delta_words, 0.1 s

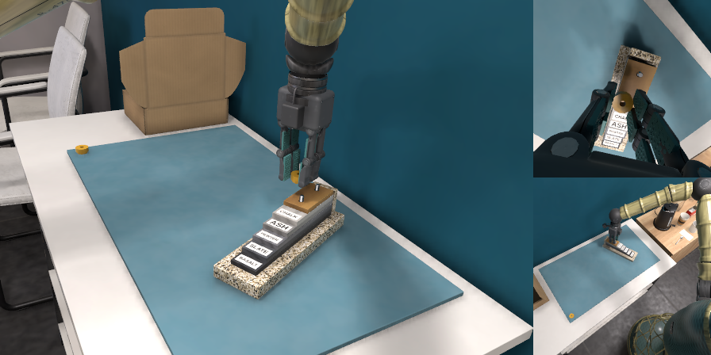R 77 376 788, 0 100 0, 81 0 -58, 27. Base. Camera 515, 2 45 89, 100 -5 0

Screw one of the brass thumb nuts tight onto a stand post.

R right 30 down 3 away 18 tipright 1 close 12 B500500500
